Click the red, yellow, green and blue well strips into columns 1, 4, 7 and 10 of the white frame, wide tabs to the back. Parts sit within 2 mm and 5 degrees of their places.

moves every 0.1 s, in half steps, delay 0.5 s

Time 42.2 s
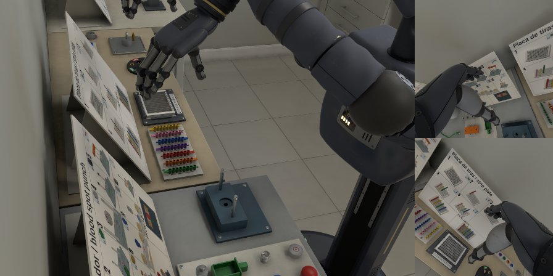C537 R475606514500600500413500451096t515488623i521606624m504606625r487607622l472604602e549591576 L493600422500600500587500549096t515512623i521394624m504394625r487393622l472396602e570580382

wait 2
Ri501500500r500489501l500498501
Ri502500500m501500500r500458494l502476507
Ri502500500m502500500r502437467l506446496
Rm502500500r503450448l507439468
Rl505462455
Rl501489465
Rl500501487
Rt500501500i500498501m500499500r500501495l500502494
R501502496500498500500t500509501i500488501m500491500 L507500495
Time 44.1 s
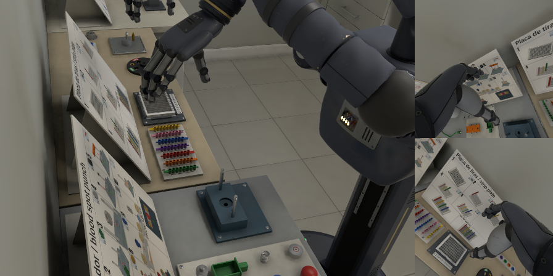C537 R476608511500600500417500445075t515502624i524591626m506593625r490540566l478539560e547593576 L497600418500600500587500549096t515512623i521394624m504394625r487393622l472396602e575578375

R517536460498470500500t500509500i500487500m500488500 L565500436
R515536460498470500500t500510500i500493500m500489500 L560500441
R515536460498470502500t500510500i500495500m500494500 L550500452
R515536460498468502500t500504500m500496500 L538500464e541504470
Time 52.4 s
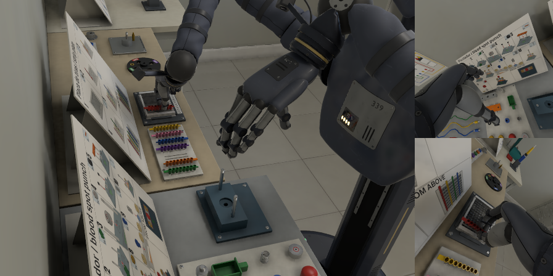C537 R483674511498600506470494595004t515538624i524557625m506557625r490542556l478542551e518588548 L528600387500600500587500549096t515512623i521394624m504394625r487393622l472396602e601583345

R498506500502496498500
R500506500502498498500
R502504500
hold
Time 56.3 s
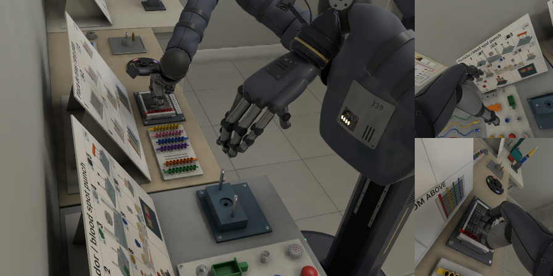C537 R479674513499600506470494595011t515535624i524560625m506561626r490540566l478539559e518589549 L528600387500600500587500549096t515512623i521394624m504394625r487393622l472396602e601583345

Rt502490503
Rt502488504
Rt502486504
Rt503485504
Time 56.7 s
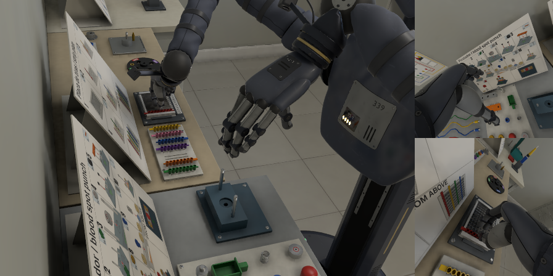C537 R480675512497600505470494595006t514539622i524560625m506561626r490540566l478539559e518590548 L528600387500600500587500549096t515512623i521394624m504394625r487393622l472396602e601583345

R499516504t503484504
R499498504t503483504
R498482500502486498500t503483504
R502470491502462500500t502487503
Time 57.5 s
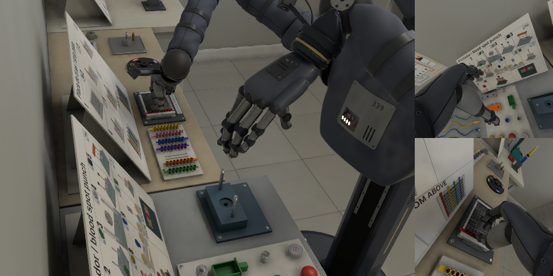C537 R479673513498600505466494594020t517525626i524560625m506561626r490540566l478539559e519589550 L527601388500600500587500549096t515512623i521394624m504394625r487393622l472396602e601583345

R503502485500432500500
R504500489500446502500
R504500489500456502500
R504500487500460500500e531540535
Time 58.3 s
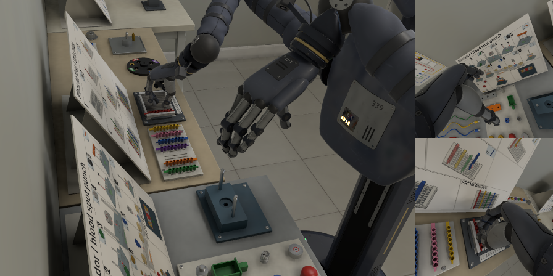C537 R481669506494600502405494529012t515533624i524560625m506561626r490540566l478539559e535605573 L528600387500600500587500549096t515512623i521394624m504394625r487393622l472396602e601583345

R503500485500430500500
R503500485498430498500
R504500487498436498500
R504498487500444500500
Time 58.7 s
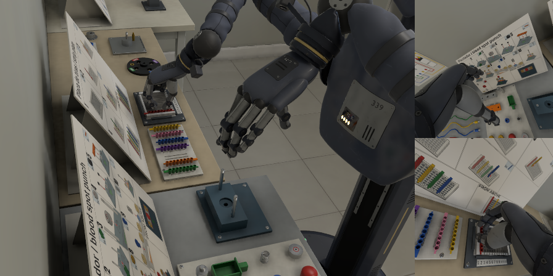C537 R481670504494600500400494494012t515533624i524560625m506561626r490540566l478539559e542598575 L528600387500600500587500549096t515512623i521394624m504394625r487393622l472396602e601583345

R500498488500454500500e490456467
R498498490498462500500e496520509
R498500492498464502500e503578546
R503502493498462500500e502600551
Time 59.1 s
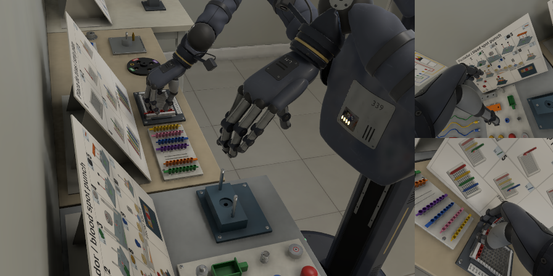C537 R482670501496600497416495447012t515533624i524560625m506561626r490540566l478539559e547585572 L528600388500600500587500549096t515512623i521394624m504394625r487393622l472396602e601583345

R504502489500452500500
R505500483502436500500
R504500479502426500500
R502500479500422500500
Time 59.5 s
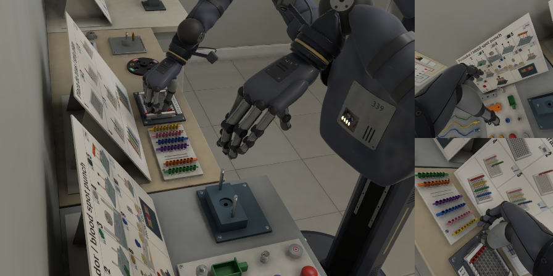C537 R482669498496600496435494424012t515533624i524560625m506561626r490540566l478539559e546587573 L528600387500600500587500549096t515512623i521394624m504394625r487393622l472396602e601583345

R503502483500424500500
R503502485500428500500
R504510489500446500500
R503518493502468500500
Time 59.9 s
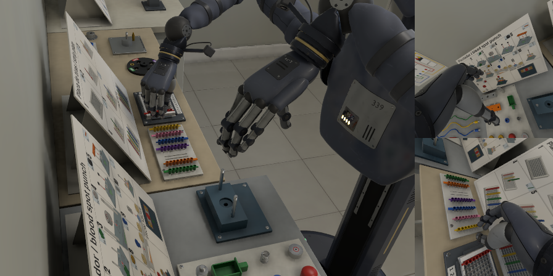C537 R483669495499600494474494404012t515533624i524560625m506561626r490540566l478539559e542609578 L528600387500600500587500549096t515512623i521394624m504394625r487393622l472396602e601583345

R504516497502484500500
R502508500
hold
hold
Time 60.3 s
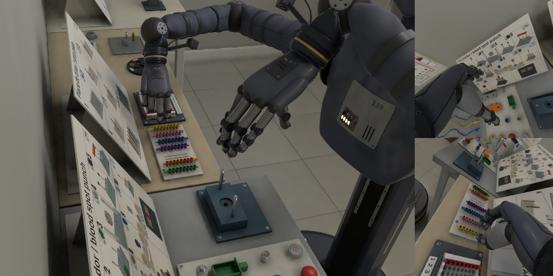C537 R484670492501600493523493403012t515533624i524560625m506561626r490540566l478539559e531633570 L527600387500600500587500549096t515512623i521394624m504394625r487393622l472396602e601583345

R500506502
R502514502
R502518502
R500516502
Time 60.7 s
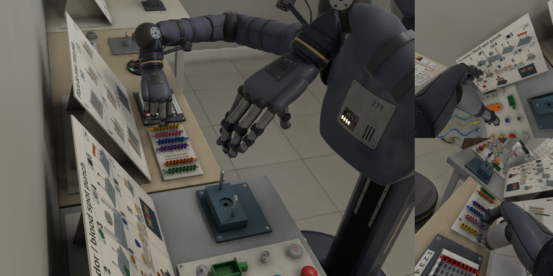C537 R484673491502600494530494405012t515533624i524560625m506561626r490540566l478539559e530636568 L528600388500600500587500549096t515512623i521394624m504394625r487393622l472396602e601583345

R500514500
R500512500
hold
R500502500
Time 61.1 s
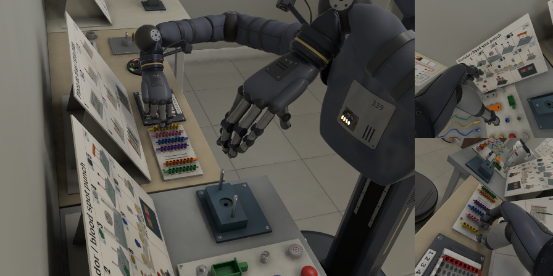C537 R484675492502600494530494405012t515533624i524560625m506561626r490540566l478539559e530636569 L527600387500600500587500549096t515512623i521394624m504394625r487393622l472396602e601583345

hold
hold
Rt500504500i500495500m500494500
R502502498
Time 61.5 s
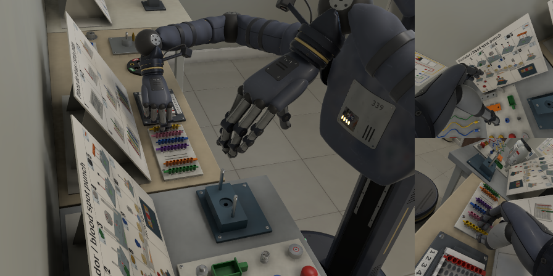C537 R484677492502600494530494405012t515533624i524560625m506561626r490540566l478539559e531637569 L527600387500600500587500549096t515512623i521394624m504394625r487393622l472396602e601583345

Rt500504500i500495500m500494499
Rt499500500i499499500m500498499
Rt500505498i499497499m500497498r500500499
R500498500t501511497i499496498m500495498r500500497l501500497
R500484500t502514495i499495497m499494497
R499468504i499495498r500500497
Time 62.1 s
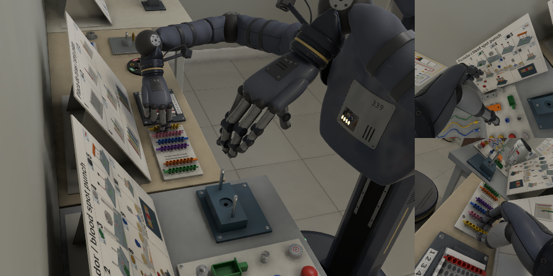C537 R484678491502600494530494405006t515535625i524556626m506556626r490540566l478539559e531637569 L528600387500600500587500549096t515512623i521394624m504394625r487393622l472396602e601583345

R490462531i499493498m499493497r500500497l501500497
R481466561t501512496
R475480582r500500497
R472494589r499500497l500500498
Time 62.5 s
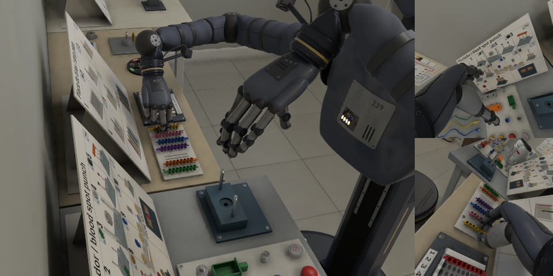C537 R484677492502600494530494405004t515536624i524556625m507556625r490540564l479539557e530637569 L527600387500600500587500549096t515512623i521394624m504394625r487393622l472396602e601583345

R476504578
R482510556m500494497r500501497l500501498
R490516531
R496518513
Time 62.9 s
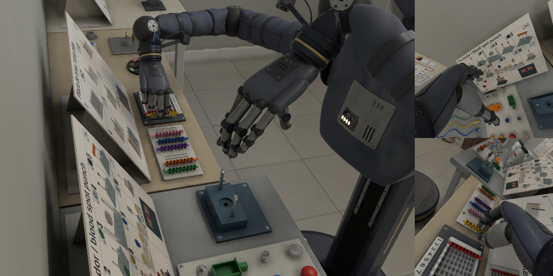C537 R481670503502600494530494405004t515537624i524555625m506555625r491540561l480539554e533630572 L528600387500600500587500549096t515512623i521394624m504394625r487393622l472396602e601583345

R501512504r499501499l500501499
R500506500
hold
Rr500502499l500501500
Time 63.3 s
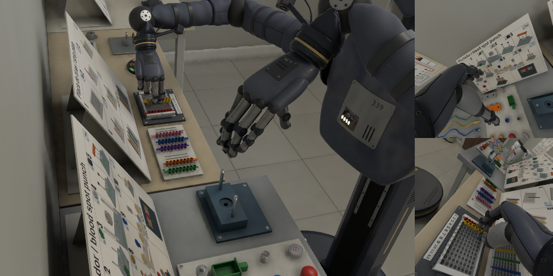C537 R477672515502600494530493405004t515537624i524555625m506555625r490541557l479540552e535626574 L528600387500600500587500549096t515512623i521394624m504394625r487393622l472396602e601583345

hold
R502502498
R499506496498498498500
R500510498
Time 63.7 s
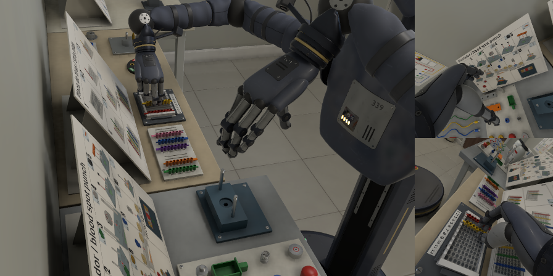C537 R477674516502600494530494405004t515537624i524555625m507555625r490542556l479541551e535626574 L528600387500600500587500549096t515512623i521394624m504394625r487393622l472396602e601583345

R500512500498500498500
R500512500
R500508500
R500504500
hold
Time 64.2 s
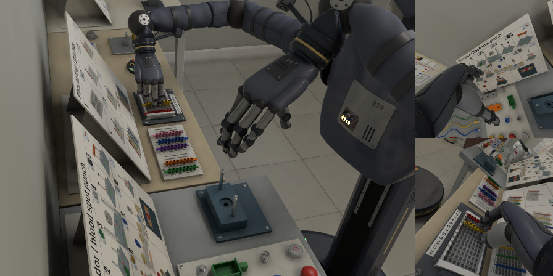C537 R477675515503600493531492405004t515537624i524555625m507555625r490543556l478542551e535628574 L528600387500600500587500549096t515512623i521394624m504394625r487393622l472396602e601583345

hold
Rt501509497i498495498m499495498
R502498500t500503499i499498499m500498499
Rt500499500i500501500m500501500
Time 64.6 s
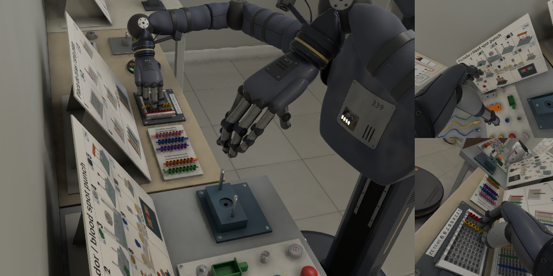C537 R477677515503600492530492405004t515537624i524555625m507555625r490543556l478542551e535628574 L527600387500600500587500549096t515512623i521394624m504394625r487393622l472396602e601583345

Rt500498500i501502500m500502500
Rt500497500i501503500m500503500
R500498500
R500488500502500500500i500502500
R501478504504500501500m500501500
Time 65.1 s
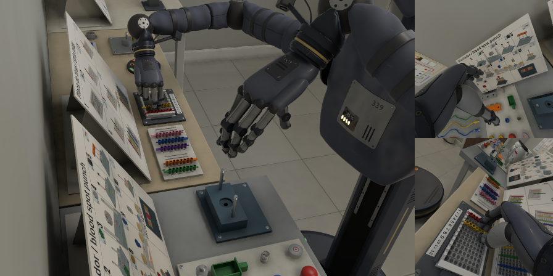C537 R477676515503600492530492405006t515535624i524556625m507556626r490543556l478542551e535628574 L527600387500600500587500549096t515512623i521394624m504394625r487393622l472396602e601583345

R505482515513500506500t500501500i499502500m500502500r500499502l500499501
R511492524522502510500t500501500r500498506l500500503
R509500517518502507500r500499504l500499504
R503504506r500497504
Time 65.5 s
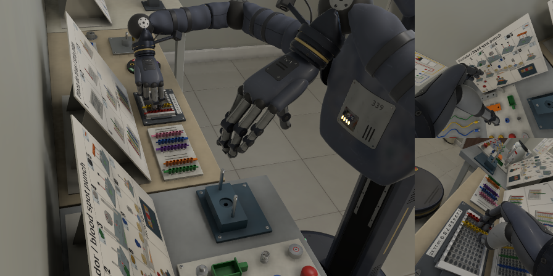C537 R477676515503600493530492405011t515533624i525559625m507559626r490543556l478542551e535628574 L527600387500600500587500549096t515512623i521394624m504394625r487393622l472396602e601583345

R498510502r500498504l501498505
R498514502l501498503
R500514502t500499500l501499503
R500516502r500501501
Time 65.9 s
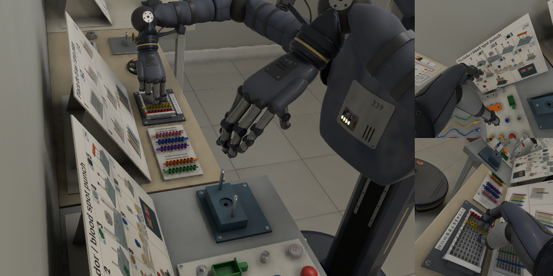C537 R478673519498600504529505405012t515534624i524561625m507560626r490541560l478541554e537621576 L528600387500600500587500549096t515512623i521394624m504394625r487393622l472396602e601583345

R499522504r500501501
R499526504r500501501
hold
Rm500503501
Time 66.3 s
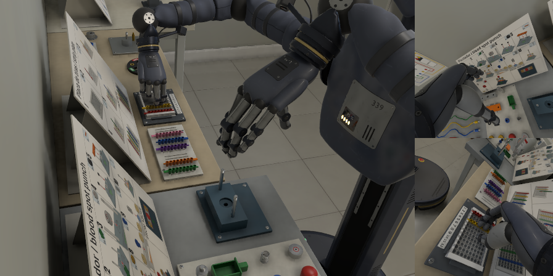C537 R478675519498600504529505405011t515533624i524560625m506560625r490539564l479539558e537621576 L528600387500600500587500549096t515512623i521394624m504394625r487393622l472396602e601582345

Ri501503502
Ri501504502m500504501
R497522507
R497508507i501505502m500504501
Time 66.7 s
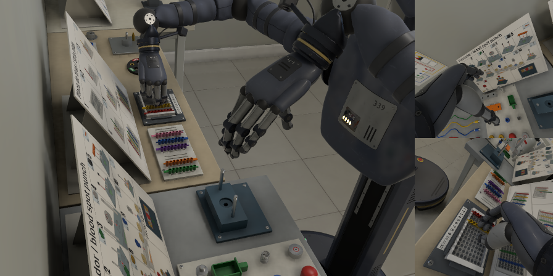C537 R478675519498600503529504404011t515533624i523558624m506558624r490540565l479539559e537621576 L528600387500600500587500549096t515512623i521394624m504394625r487393622l472396602e601582345

R498492502m500503502
R506478478i501505502m500501501
R516466446500498500500i500501501m500498500
R523474420498500500500i499498499
R527490409496500499500
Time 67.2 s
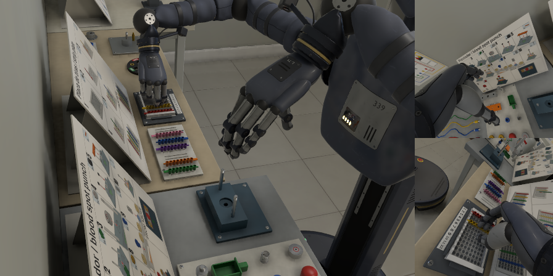C537 R478675519498600504529504404013t515533624i524559625m506561625r490540566l479539559e537621576 L528600387500600500587500549096t515512623i521394624m504394625r487393622l472396602e601583345

R526500405496500499500i500498499
R526500405496500499500
R528500405494500499500
R528498403494500499500
